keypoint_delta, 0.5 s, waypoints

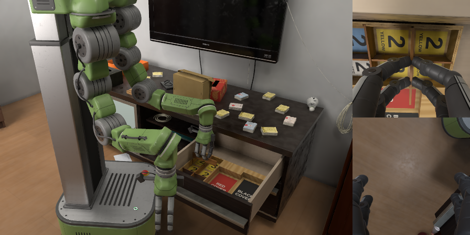R -31 726 733, 0 100 0, 8 0 100, 126, tips 18 -74 147, 18 74 147, -18 74 147, -18 -74 147. L 134 860 1215, 0 100 0, 58 0 81, 0, tips 19 7 145, 18 -6 146, -18 -7 145, -18 7 146. Base. Camera 1271, 0 47 88, 100 0 0

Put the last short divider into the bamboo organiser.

R500500500500500500500500500 L500510500502501504497501497t500479488i500532480m500531480r500469480
